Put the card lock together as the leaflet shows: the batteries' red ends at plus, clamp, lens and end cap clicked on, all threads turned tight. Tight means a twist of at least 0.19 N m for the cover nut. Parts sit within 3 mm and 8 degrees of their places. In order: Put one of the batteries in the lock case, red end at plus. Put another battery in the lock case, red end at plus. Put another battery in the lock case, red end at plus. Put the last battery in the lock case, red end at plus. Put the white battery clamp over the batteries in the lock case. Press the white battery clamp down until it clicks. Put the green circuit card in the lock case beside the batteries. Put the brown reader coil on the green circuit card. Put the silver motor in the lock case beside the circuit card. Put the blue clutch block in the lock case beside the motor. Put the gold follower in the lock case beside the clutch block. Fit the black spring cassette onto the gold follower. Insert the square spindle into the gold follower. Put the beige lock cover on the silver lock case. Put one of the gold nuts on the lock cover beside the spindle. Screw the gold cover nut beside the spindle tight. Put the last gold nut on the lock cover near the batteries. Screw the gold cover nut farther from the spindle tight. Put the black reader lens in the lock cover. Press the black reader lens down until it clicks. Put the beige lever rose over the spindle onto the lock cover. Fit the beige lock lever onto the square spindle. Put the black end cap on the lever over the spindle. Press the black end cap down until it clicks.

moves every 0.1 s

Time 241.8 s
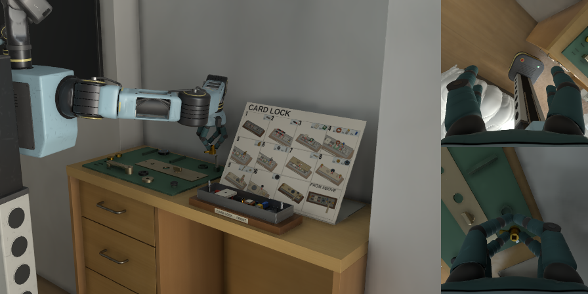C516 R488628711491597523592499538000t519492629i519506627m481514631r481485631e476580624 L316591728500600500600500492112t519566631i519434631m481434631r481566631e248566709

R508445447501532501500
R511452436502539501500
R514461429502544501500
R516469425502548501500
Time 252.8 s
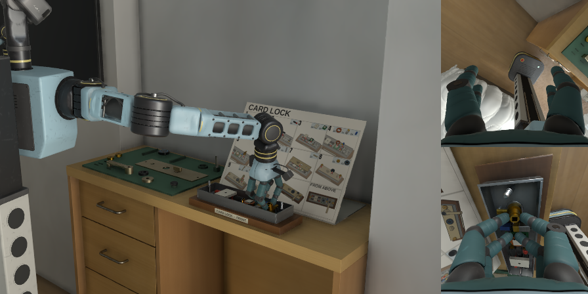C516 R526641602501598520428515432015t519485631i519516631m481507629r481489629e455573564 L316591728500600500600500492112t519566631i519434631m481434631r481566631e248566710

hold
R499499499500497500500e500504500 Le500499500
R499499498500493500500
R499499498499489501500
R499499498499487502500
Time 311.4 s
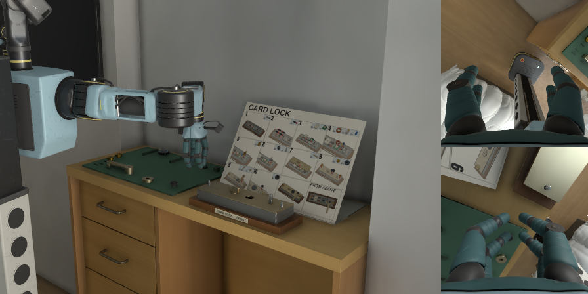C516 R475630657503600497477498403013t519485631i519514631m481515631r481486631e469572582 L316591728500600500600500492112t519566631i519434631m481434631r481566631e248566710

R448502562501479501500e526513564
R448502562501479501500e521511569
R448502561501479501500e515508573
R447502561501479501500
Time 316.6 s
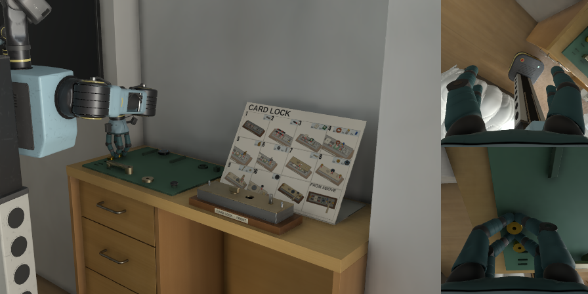C516 R400650746500600500574499433000t518493631i519506631m481507631r481493631e434586677 L316591728500600500600500491112t519566631i519434631m481434631r481566631e248566710

Rt500511495i500483492m500483492r500517492
Rm500484492
Ri500484492
R501498499
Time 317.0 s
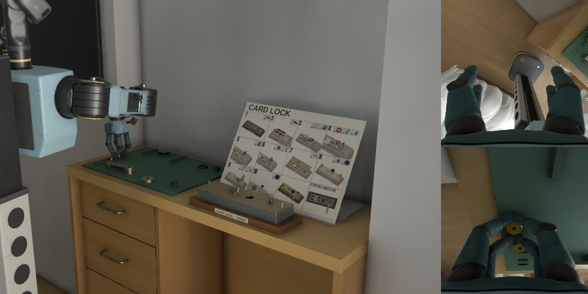C516 R400650746500600500574500433000t519494630i519505631m481505631r481494631e434586677 L316591728500600500600500492112t519566631i519434631m481434631r481566631e248566710

R501496499
R501492499
R500489498
R500486498
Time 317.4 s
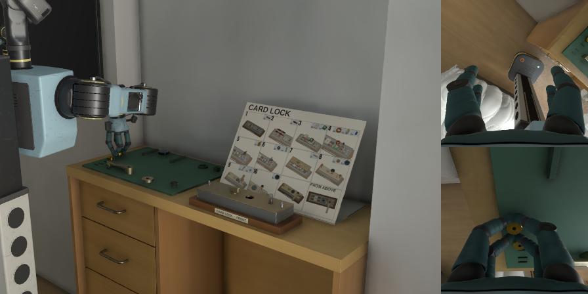C516 R400647746500600500574500433000t519494630i519505631m481505631r481494631e434586678 L316591728500600500600500492112t519566631i519434631m481434631r481566631e248566710

R500485498
R501485498
R501488499
hold
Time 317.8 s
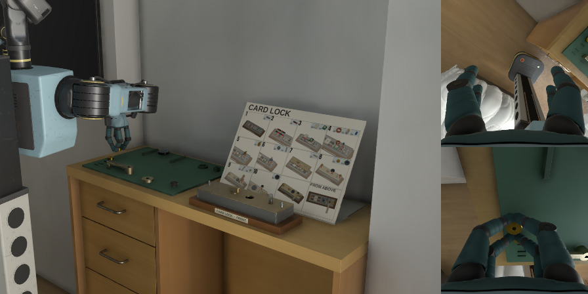C516 R401643746500600500574500433000t519494630i519505631m481505631r481494631e435584678 L316591728500600500600500492112t519566631i519434631m481434631r481566631e248566710

R500496499
hold
hold
hold
R507488490500499501500
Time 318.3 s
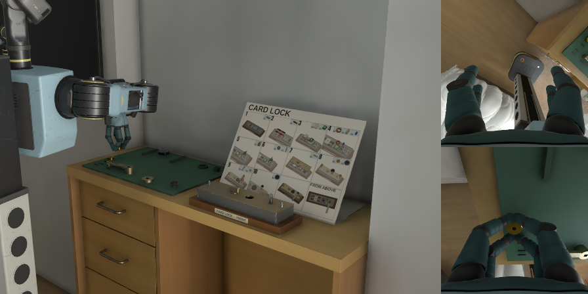C516 R400643746500600500574500433000t519494630i519505631m481505631r481494631e435583678 L316591728500600500600500492112t519566631i519434631m481434631r481566631e248566710

R515478481500497501500
R530471465500495500500
R541472452500493500500
R550476443500492500500
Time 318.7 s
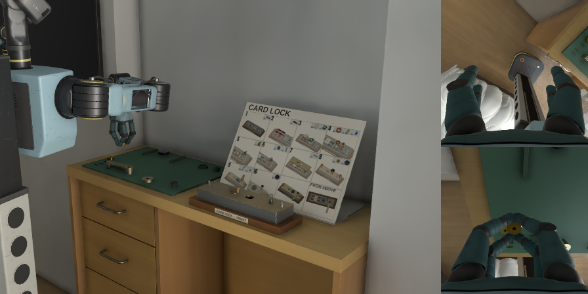C516 R408635738500600501577500437000t519494630i519505631m481505631r481494631e447581671 L316591728500600500600500492112t519566631i519434631m481434631r481566631e248566710

R553480438499491500500
R555484436499491500500
R555487436498491500500
R555489436498490500500
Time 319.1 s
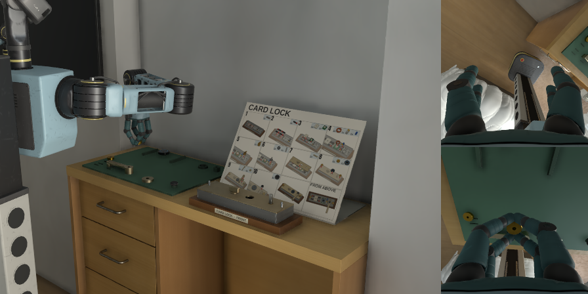C516 R425630718500600502583501445000t519494630i519505631m481505631r481494631e466579652 L316591728500600500600500492112t519566631i519434631m481434631r481566631e248566709

R555491435498490500500
R555492435499490499500
R555493435499491499500
R555494435498491499500
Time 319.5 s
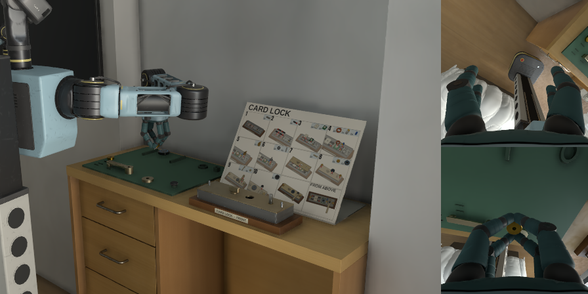C516 R443627698500600502589500454000t519494630i519505631m481505631r481494631e476577628 L316591728500600500600500492112t519566631i519434631m481434631r481566631e248566709

R555495435498491500500
R555495436498490500500
R555496436499490500500
R555496435499491499500
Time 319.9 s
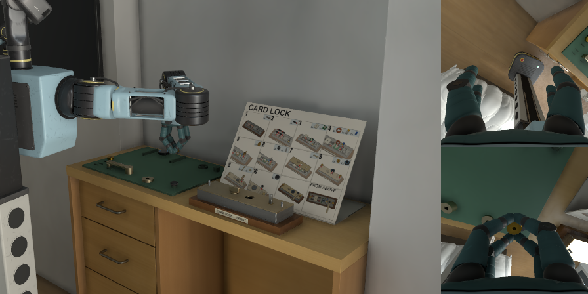C516 R461625678500600501593500464000t519494630i519505631m481505631r481494631e476575602 L316591728500600500600500492112t519566631i519434631m481434631r481566631e248566709

R555497435499491499500
R555497435499491499500
R555498436499490499500e473493447
R555499435499490500500e473496455
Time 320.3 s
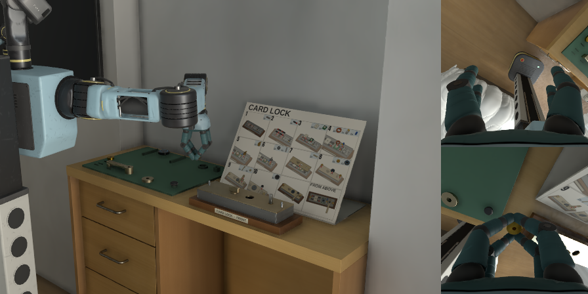C516 R480625657500600501597500474000t519494630i519505631m481505631r481494631e468571581 L316591728500600500600500492112t519566631i519434631m481434631r481566631e248566710

R555499436499490500500
R555500435499491500500
R555501435499491499500
R555501435500491499500
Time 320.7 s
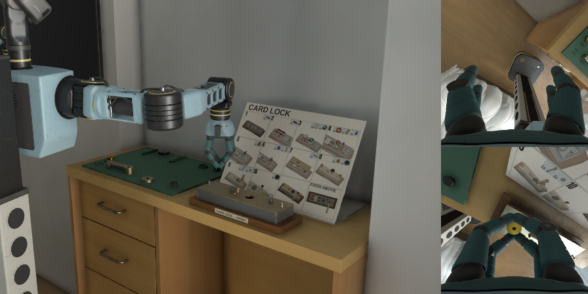C516 R498625637500600500599501484000t519494630i519505631m481505631r481494631e460570570 L316591728500600500600500492112t519566631i519434631m481434631r481566631e248566710

R555502435500491499500e488500487
R555502435500491499500e492500492
R555504435499490498500e497502497
R555506435499490498500e503502503
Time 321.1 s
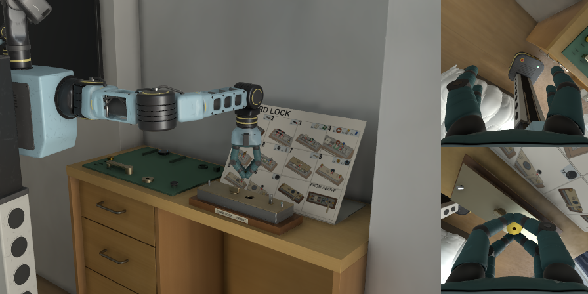C516 R516626617499600501600501495000t519494630i519505631m481505631r481494631e457570567 L316591728500600500600500492112t519566631i519434631m481434631r481566631e248566710

R553507436499491498500
R548508443499492499500
R540510451499493499500
R528510465499495498500
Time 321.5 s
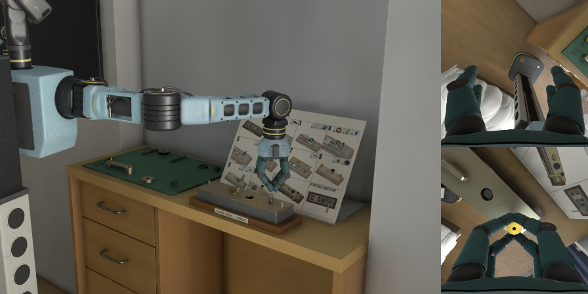C516 R532628598499600501600501505000t519494630i519505631m481505631r481494631e461571571 L316591728500600500600500492112t519566631i519434631m481434631r481566631e248566710

R517510477499497498500
R509508488
R503506494
R501504498
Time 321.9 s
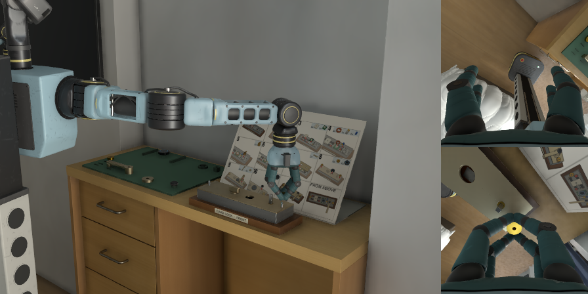C516 R537632592500600501600500507000t519494630i519505631m481505631r481494631e463571573 L316591728500600500600500492112t519566631i519434631m481434631r481566631e248566710

R499503500
R499502500
R499501500
hold
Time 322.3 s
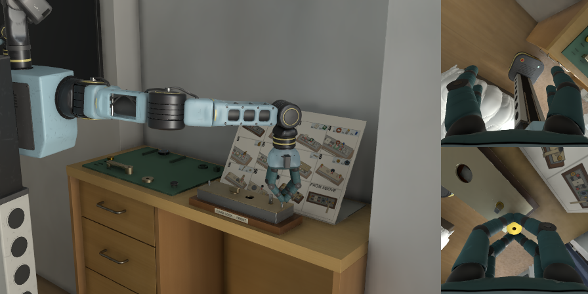C516 R537633592501600500600499507000t519494630i519505631m481505631r481494631e463571573 L316591728500600500600500492112t519566631i519434631m481434631r481566631e248566710

R499500500
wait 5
R498498500
R497498500
hold
